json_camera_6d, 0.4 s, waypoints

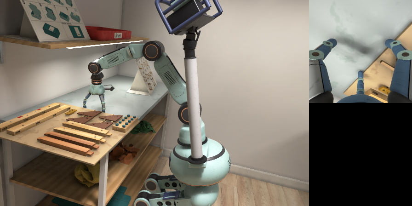R -349 20 1494, -8 90 42, -30 39 -87, 126, tips 0 -70 147, 61 37 146, -61 36 147. Base. Camera 534, 12 -95 -31
{"arm": {"position": [-0.349, 0.020, 1.494], "rotation": [0.952, 0.196, -0.235, -0.295, 0.385, -0.874], "gripper": 0.126, "thumb": [0.000, -0.070, 0.147], "index": [0.061, 0.037, 0.146], "middle": [-0.061, 0.036, 0.147]}, "base": [0.000, 0.000, 0.000]}

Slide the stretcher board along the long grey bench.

{"arm": {"position": [-0.347, 0.019, 1.499], "rotation": [0.954, 0.192, -0.228, -0.287, 0.389, -0.875], "gripper": 0.126, "thumb": [0.000, -0.070, 0.147], "index": [0.059, 0.040, 0.147], "middle": [-0.057, 0.044, 0.146]}, "base": [0.000, 0.000, 0.000]}
